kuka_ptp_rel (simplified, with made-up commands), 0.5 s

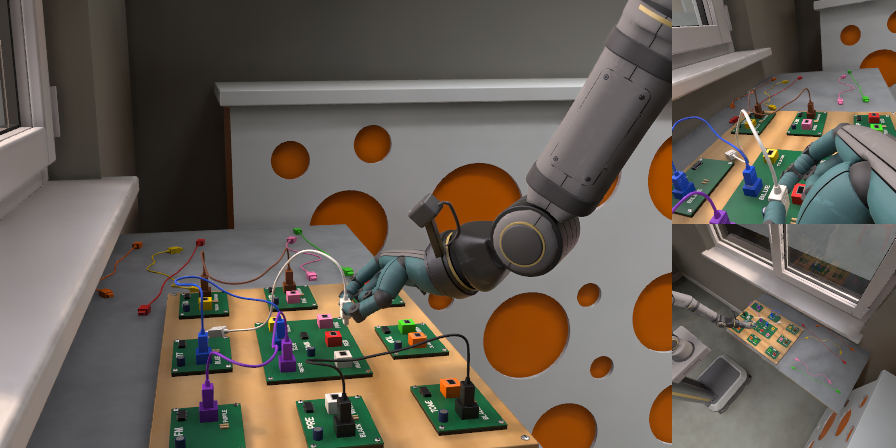R joints -9 32 -34 128 25 -33 71, 495 -239 880, 80 -5 -60, -5 -100 2, 3, tips 14 27 91, 15 48 92, 6 37 54. Torso joints 510. Base. Camera 629 474 1133, -17 -96 -22, -98 18 -1

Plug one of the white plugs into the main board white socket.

PTP_REL {A1 0.90, A2 2.25, A3 1.22, A4 -0.53, A5 0.06, A6 -1.21, A7 1.25}
GRIP(0.0)
